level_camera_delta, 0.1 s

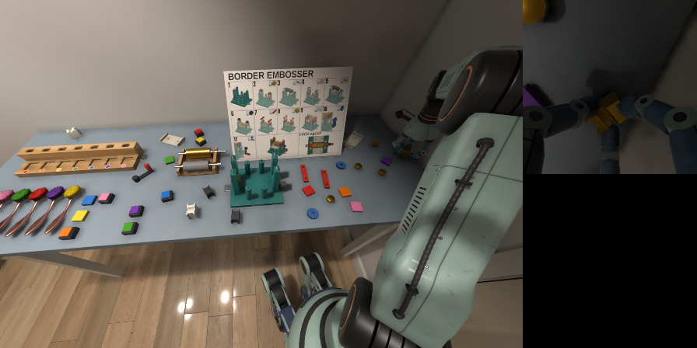R 552 475 467, 21 98 2, 97 -21 -10, 23, tips 0 -20 147, 16 9 146, -17 10 147. Base. Camera 507, 0 80 60, 100 0 0

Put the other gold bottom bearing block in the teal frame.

R491483477500500500485t500506498i497499499m507492496 B500500500
